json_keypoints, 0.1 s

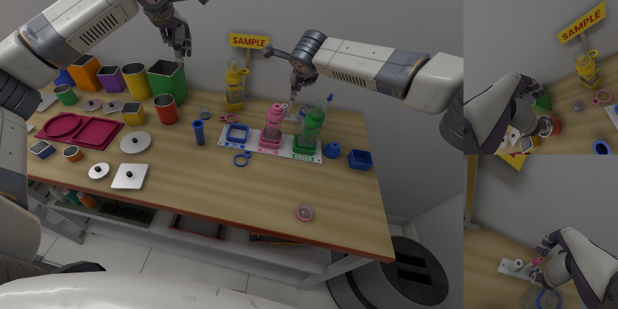R 748 -51 117, 8 -1 -100, 98 -17 9, 37, tips 15 20 124, 23 72 126, 6 72 125, -10 40 66, -21 39 60. L 650 279 243, 0 1 -100, -99 -17 0, 48, tips 15 -15 124, 24 -78 125, 6 -79 125, -10 -40 66, -21 -39 59. Base. Camera 123 17 532, 60 14 -79, 23 -97 0
{"right": {"points": [738.2, -49.4, 236.9, 720.5, -45.9, 114.9, 776.3, -55.7, 119.8], "thumb": [15.0, 19.8, 124.1], "index": [23.3, 71.8, 125.5], "middle": [6.3, 71.5, 125.1], "ring": [-9.8, 40.0, 65.9], "little": [-21.1, 38.8, 59.7]}, "left": {"points": [649.7, 278.5, 363.2, 616.0, 273.4, 243.2, 683.3, 285.1, 243.3], "thumb": [15.1, -15.1, 124.5], "index": [23.9, -78.2, 125.3], "middle": [6.2, -78.7, 125.5], "ring": [-9.9, -40.2, 65.6], "little": [-21.2, -38.8, 59.2]}, "base": [0.0, 0.0, 0.000]}

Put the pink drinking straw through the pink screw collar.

{"right": {"points": [738.2, -49.1, 237.2, 724.2, -46.3, 115.5, 772.7, -54.8, 119.8], "thumb": [15.0, 23.3, 124.1], "index": [23.3, 66.8, 125.5], "middle": [6.3, 66.5, 125.1], "ring": [-9.9, 40.1, 65.6], "little": [-20.8, 38.7, 59.8]}, "left": {"points": [649.5, 278.8, 363.2, 615.9, 273.6, 243.2, 683.1, 285.3, 243.2], "thumb": [15.4, -14.9, 124.5], "index": [23.9, -78.1, 125.3], "middle": [6.1, -78.9, 125.4], "ring": [-9.9, -40.5, 65.5], "little": [-20.9, -38.8, 59.2]}}
